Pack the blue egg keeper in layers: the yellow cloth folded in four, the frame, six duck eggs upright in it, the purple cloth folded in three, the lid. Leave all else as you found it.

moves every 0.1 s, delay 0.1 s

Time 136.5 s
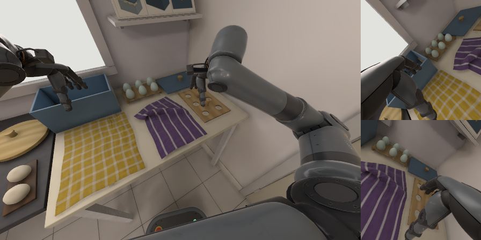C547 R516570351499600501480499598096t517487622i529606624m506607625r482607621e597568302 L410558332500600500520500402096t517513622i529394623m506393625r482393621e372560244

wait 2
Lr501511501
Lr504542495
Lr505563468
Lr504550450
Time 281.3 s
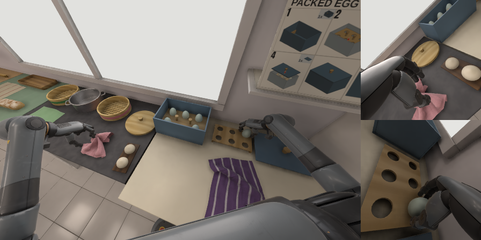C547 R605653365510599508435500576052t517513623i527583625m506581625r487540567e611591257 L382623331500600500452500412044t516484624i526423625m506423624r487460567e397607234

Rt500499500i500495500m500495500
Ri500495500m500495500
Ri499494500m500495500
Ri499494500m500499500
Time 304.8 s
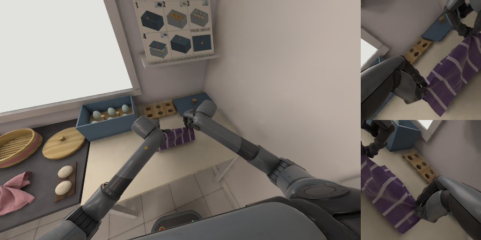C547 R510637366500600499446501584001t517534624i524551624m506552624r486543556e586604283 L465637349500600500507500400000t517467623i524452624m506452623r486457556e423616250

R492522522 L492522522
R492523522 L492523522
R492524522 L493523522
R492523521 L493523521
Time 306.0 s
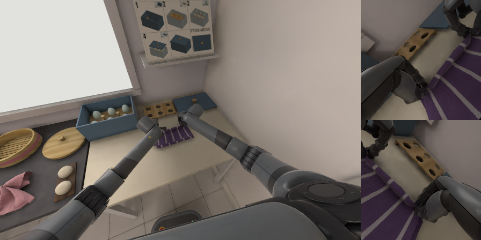C547 R503660388500600500446500584001t517534624i524551624m506552624r486543556e567604295 L457661371500600500507500400000t517467623i524452624m506452623r486457556e426611263

L500500500
R500500501500499500500t501513496i500495498m500496498 Li499507497
Rt501505498i500503501m500504500r500499502 Lt501495499i500497501m500494501r500501502
R500499500t500489500i501514501m500517501r500499505 L500499500t500511500i502477503m500481502r500501505
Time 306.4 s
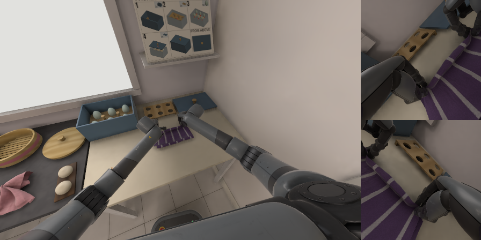C547 R503660388500600500446500584001t517534624i524551624m506552624r486543556e567604295 L457661371500600500507500400000t517467623i524451624m506452623r486457556e426611263

Rt500478500i502526501m500528501r500498509 L500498500t500521501i503470501m500470502r500503507
R500498500t500477501i502526500r500499508 L500498500t500522501m500477501r500502507
R500498500i502518500m500514500 L500498500i501487498m500483499r500501505
R500496500t500494500r500500502 L500497500i501493499m500492499r500500503
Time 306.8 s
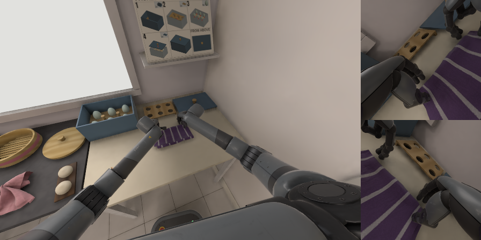C547 R503660388500600500446500584047t517515624i526578625m506579625r487540565e567604295 L457660371500600500507500400046t517486624i526423626m506423625r487460564e426611263

R500489499500499500500 L500488499500502500500
R501481498500497500500 L500481497500504500500
R502482496500492500500 L501483495500508500500
R504489493500486500500 L502490492500513500500
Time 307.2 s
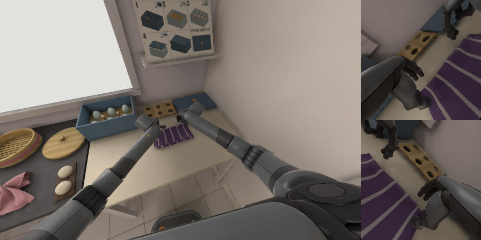C547 R503654387500600500443500582054t517511624i527582625m506582625r487540566e570602295 L457655371500600500503500400055t517489624i527418625m506417624r487460566e424611262

R504495491500483500500 L502494491500517500500
R504497491499482501500 L502496490500518500500
R505497491499481501500 L502497490500519500500
R505497491500481500500 L502498490500519500500
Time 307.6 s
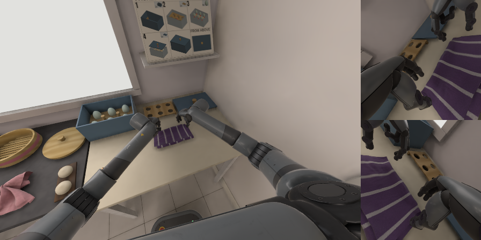C547 R505652384500600500424500565054t517511624i527582625m506582625r487540566e575598297 L458652367499600500478500402055t517489624i527418625m506417624r487460566e417610260

R505497490500481500500 L502497490500518499500
R505497490499481500500 L502496489499518499500
R505497491499482500500 L502496490499519500500
R505497491499482500500 L502497490500519500500
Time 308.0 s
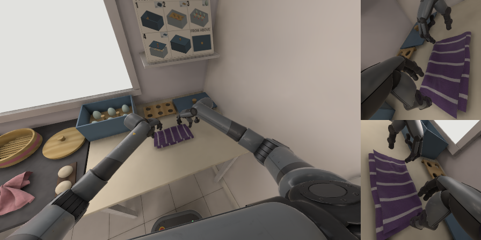C547 R507651380500600500409500542054t517511624i527582625m506582625r487540566e578595298 L459651362500600500452500412055t517489624i527418625m506417624r487460566e411607260

R505497491499481500500 L502497490500518499500
R505497491500481500500 L502497490500518499500
R505497491500481501500 L502497490500519500500
R504497491499482501500 L501497490500518500500
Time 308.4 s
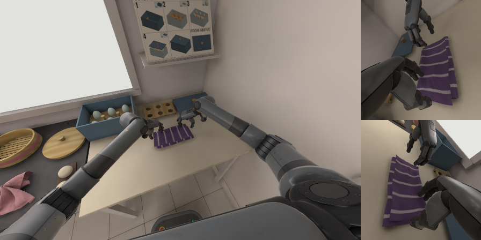C547 R509649376500600501401500515054t517511624i527582625m506582625r487540566e579592300 L460650358500600500430500429055t517489624i527418625m506417624r487460566e406604261

R504498493499486500500 L501497492499514500500
R503499495500490499500 L501499494499510500500
R502499497500494500500 L501499497500506500500
hold
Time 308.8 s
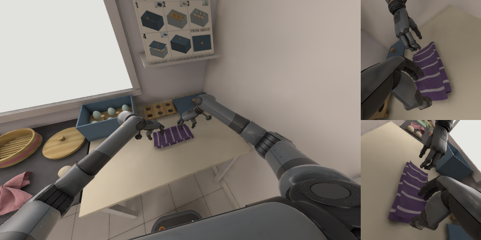C547 R510649373500600500400500496054t517511624i527582625m506582625r487540566e578591302 L461649355500600500417500444055t517489624i527418625m506417624r487460566e404602262

hold
hold
R501508504500500502500 L498509501501499498500
R503517507499499504500 L496518502502498497500
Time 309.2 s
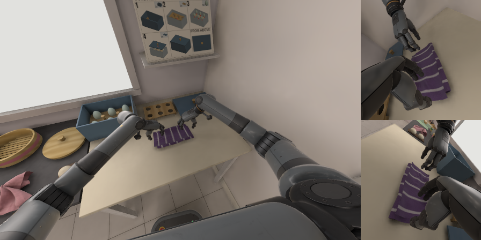C547 R510649373499600500400499495054t517511624i527582625m506582625r487540566e577591302 L461649355500600501417500445055t517489624i527418625m506417624r487460566e404602261

R502524505499499504500 L497525502501499497500
R500527502 L499527501
R500523499 L500522500
R501515499 L500515500
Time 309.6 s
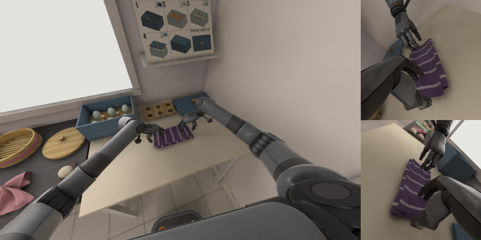C547 R511659375495600499400495494054t517511624i527582625m506582625r487540566e573594302 L460660355503600501417504444055t517489624i527418625m506417624r487460566e407604260

R500510499 L500511500
R500509500 L500509499
L499507499
hold
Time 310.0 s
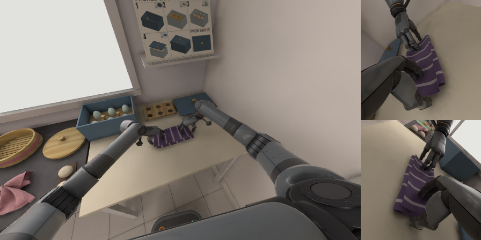C547 R511662376495600500400495494055t517511624i527582625m506582625r487540566e571595303 L460663357503600502417504444054t516489624i527418625m506417624r487460566e408605262

hold
Rm500501500 Lt501501500
hold
R500506500500500500500 L499506500499499500500
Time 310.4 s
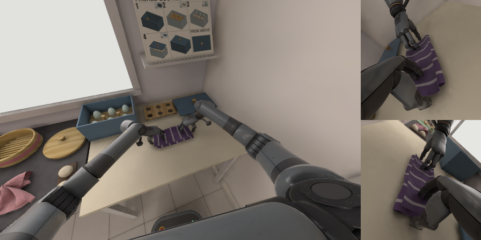C547 R511662376496600500400496494055t517511624i527582625m506582624r487540566e571594303 L460663357503600502417503444055t516489623i527418625m506417624r487460566e408605262

L500506500499499501500
Rt499501500 L500506500499500501500i500499499
Lm500500501
R501505501499500500500
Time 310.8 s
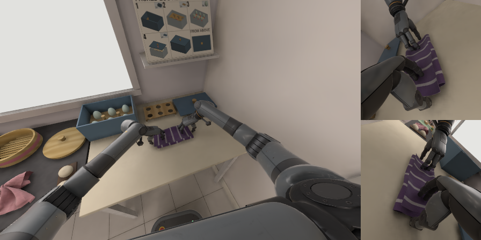C547 R511662376496600500400496494055t517510624i527582625m506582624r487540566e571595303 L460663357502600502418502443055t516490623i527418624m506418624r487460566e408605262

Ri500501500 Lt501500500i500499500
Ri500501499m500501501 Li500499501m500499501
Rt499503500i500498500m500498501 Lt501497501i500503501m500502501
R499505500t500505500i500495500m500495500 L500505500t500494500i500505500m500505500
R497506500 L501506501t500495500
R497506500i500495500m500495500 L502506502i500505500m500505500
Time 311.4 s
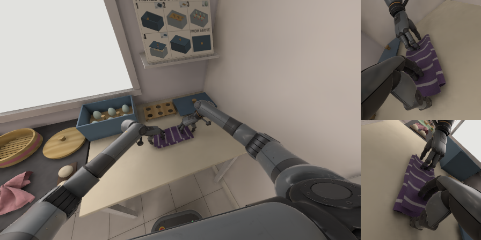C547 R510662376496600500400496494052t517511624i527580625m506580624r487540566e571594303 L460663357502600502418502443052t516488624i527420625m506420625r487460566e408605262

R497506500t500505500i500495500m500495500 L502506502t500495500i500505500m500505500
R496506500i500495500m500495500 L502506502m500505500
R496506500t500501500i500495500m500495500 L502506502t500495500i500505500m500505500
R496506500i500495500m500495500 L503506502m500504500
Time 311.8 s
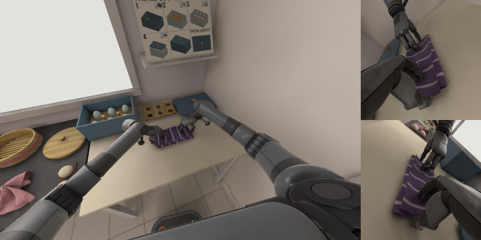C547 R509662375496600500400496494047t516511624i526575625m506575624r487540566e570595303 L461663358502600502418502443046t516487624i526425624m506425624r487460566e409605263

R496506500i500495500m500496500 L503506502t501495500i500504500m500504500
R496506500i500495500m500496500 L502506502t501494500i500504500m500504500
R496506500t501502500i500495500m500496500 L503506503i500504501m500504501
R496506500i500495500m500496501 L503506503t501493500i500504501m500504501
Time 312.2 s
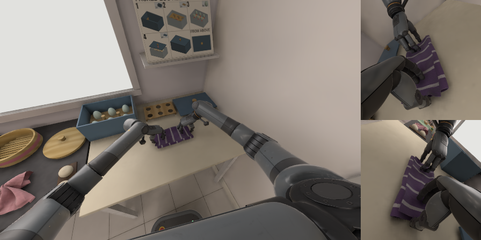C547 R507662375496600500400496494043t516509624i525569625m506569624r487540566e569595304 L463663358502600501418502443039t516486624i526430624m506431624r487460566e410604264

R497506501i500496500m500496501 L503506503t501493499i500504500m500504500
R497506501i500496500m500496500 L502506502t500494500i500505500m500504500
R496506500i500496500m500496500 L502506502t500494500i500505500m500504500
R496506500i500496500m500496500 L502506503t500495500m500504501
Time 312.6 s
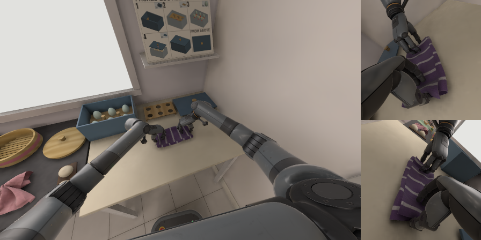C547 R506662375496600500400496494038t517508624i525563624m506563624r487540566e568595304 L464663359502600501418502443026t517479624i525437625m506437624r487460566e411604265

R496506500i500497501m500496501 L502506503t500493500i500505500m500504501
R496506500i500497501m500497501 L502506503t500492499i500505500m500504500
R497506500i500496501m500496501 L502506502t500492499i500504500m500505500
R498506501i500496500m500496500 L501506502t501492499i500504500m500504500
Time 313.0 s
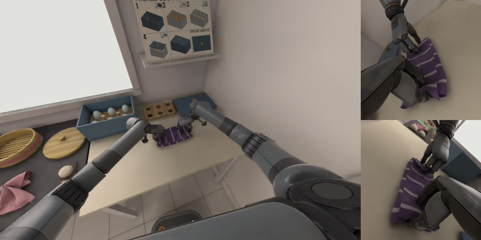C547 R504662375496600500400496494031t517509623i524557624m506557624r487540566e568595304 L466663360502600501418502443015t516475624i524444624m506443624r487460566e412604266

Ri500495500m500496500 Lt501494500i500504500m500504500
Ri500495500m500496500 Lt500494500i500504500m500504500
Ri500495500m500496501 Lt500494500i500504500m500504501
Ri500495499m500496500 Lt500492499i500505499m500505500
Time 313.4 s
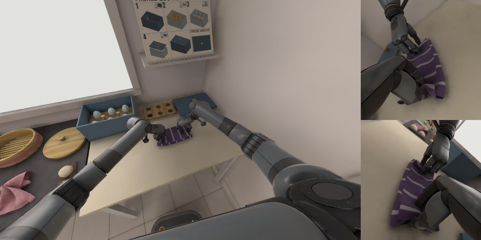C547 R503662375496600500400496494026t517509624i524552625m506552624r487540566e567595304 L466663361502600502418503443008t516471624i524447625m506447624r487460566e412604267

Rt500507500i500498499 L498507500t501495499i500503499m500501499
Rt500513500i500497499m500498499 Lt501490498i500504499m500503499r500499499
Rt501518499i500495498m500496498r500500497 Lt502485496i500506498m500505498r500500497
Rt501520497i500494497m500493497 Lt502482495i499508497m500507497
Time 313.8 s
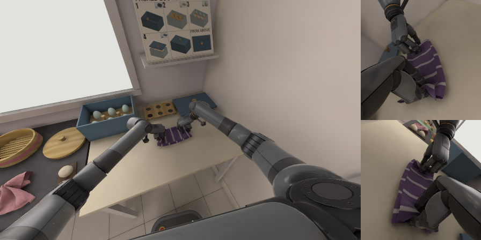C547 R503662375496600500400496494017t517514624i523546623m506549624r487540566e568595304 L466663360502600502418502443004t516469624i524449625m506448625r487460566e412604266

Rt501518497i500495498m500493497r500500497 Lr500500497
Rm500495499r500500497 Lr500500497
Rt501511498r500500497 Lr500500497
R501505500t501512498r500500497 Lr500500497
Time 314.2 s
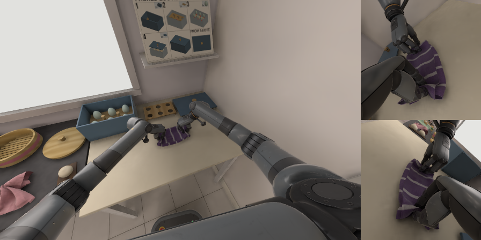C547 R503663375496600500400496494003t517525623i523544623m506544623r487541562e567595304 L466663360502600502418503443001t516467624i524450625m506450624r487460562e412604266

Rr500500497 Lr500500497
R501499500 L498500500
R501489500t501512497r500501498 L498490500r500499498
R501479501t501512498r500501498e511492502 L498479500
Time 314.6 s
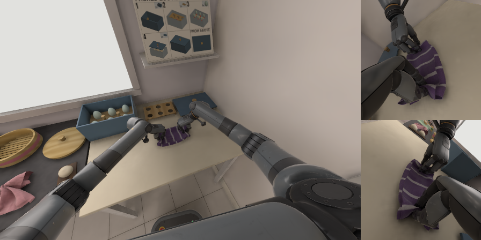C547 R504662374496600500400496494002t517526623i523545623m506545623r487541559e569595303 L466662360502600501418502443000t516467624i524450625m506450624r487460558e412604265

R501472501 L499472500r500499499
R501471500r500501499 L500471499m500506497r500499499
R500475499t501512497 L500475500r500499499
R500484500r500501499 L499484500r500499499
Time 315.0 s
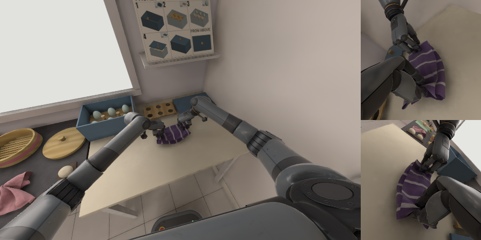C547 R504650374496600500400496494002t517526623i523545623m506545624r487542557e573591304 L466651360501600501418502443000t516467624i524450625m506450624r487458557e409602266

L500494500
Lr500499500
L500500500
hold
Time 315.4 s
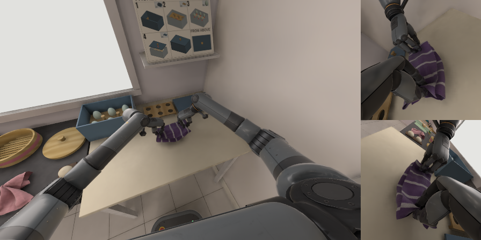C547 R504648374496600499400496494002t517527623i523546623m506545624r486543556e574591304 L466648360502600501418502443000t516467624i524450625m506450624r486457556e408601266

hold
R500488500 L499489500
R498476499 L498477499
R490468493501501500500 L490468495501501500500e485490499
R481467487501502500500 L481467490501502501500
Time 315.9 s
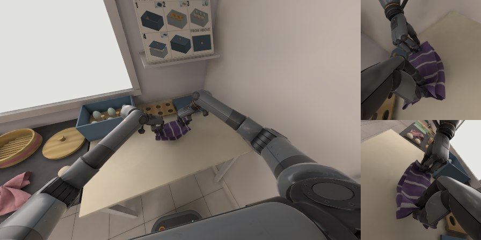C547 R503641374496600500400496494002t517527623i523546623m506545624r486543556e575590304 L465642359502600501418502443000t516467624i524450625m506450624r486457556e407600266

R472471481502503499500 L472470486501503501500
R467475478502504499500 L467475484501504501500
R465478477502504500500 L465478483501504500500
R465477478502504500500 L466478483501504500500
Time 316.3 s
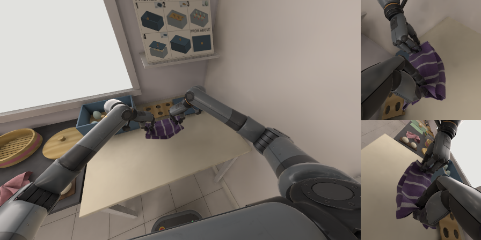C547 R489628365497600503400497499002t517527623i523546623m506545624r486543556e576589304 L451628353501600504415502448000t516467624i524450625m506450624r486457556e395595260

R466476478502504500500 L467476483501504501500
R466475478502504500500 L468475484501504501500
R466477477501504500500 L467476483501504501500
R464478477501504500500 L466478483501504501500
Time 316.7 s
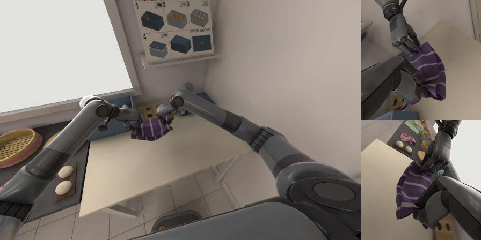C547 R474618355497600505400497505002t517527623i523545623m506545624r486543556e571589306 L437618345500600506412503453000t516467624i524450625m506450624r486457556e386590252

R463480476502504500500 L465481482501504501500
R462483475503504500500 L464484482501504501500
R462487475502504500500 L464488482501504500500
R464490476502504500500 L465491482501504500500
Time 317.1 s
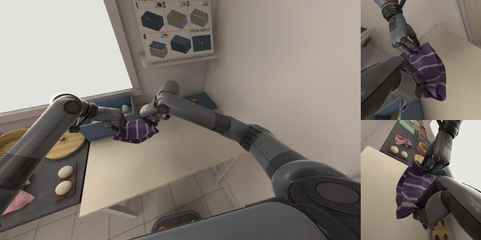C547 R460611346498600508401497511002t517527623i523545623m506545624r486543556e564589308 L423611339499600508409502458000t516467624i524450625m506450624r486457556e381586245

R470494481502503500500 L471494485501504501500
R478496486502502500500 L479496489
R489498492 L490498495500501500500
R497499498500501500500
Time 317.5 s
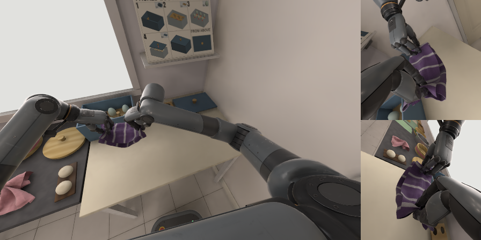C547 R448609339499599510401498515002t517527623i523545623m506545624r486543556e554589310 L412609333499599510407503462000t516467624i524450625m506450624r486457556e378583237

L501500500
hold
hold
B501500501
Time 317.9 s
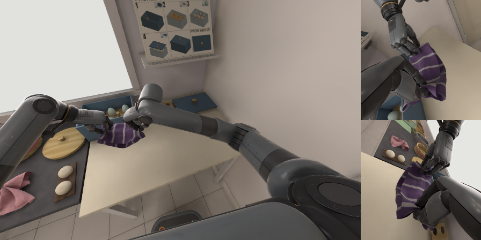C547 R448609339499599510401497515002t517527623i523545623m506545624r486543556e553589310 L412609333499600510407503462000t516467624i524450625m506450624r486457556e377583237

B507500505
B520500513
B534501523
R498503504 B546501532
